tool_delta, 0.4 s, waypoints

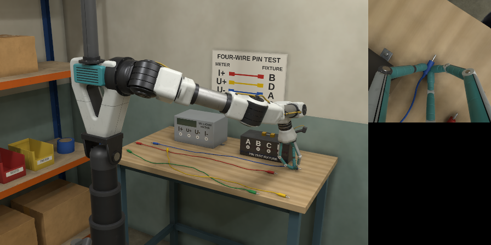R 506 702 1646, 28 96 9, -44 21 -87, 6, tips 0 -12 199, 5 6 198, -5 6 197. Base. Camera 716, 0 28 96, 100 0 0

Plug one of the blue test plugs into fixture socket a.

R506513500500500500499t500517494i489483492m509486494 B500500500
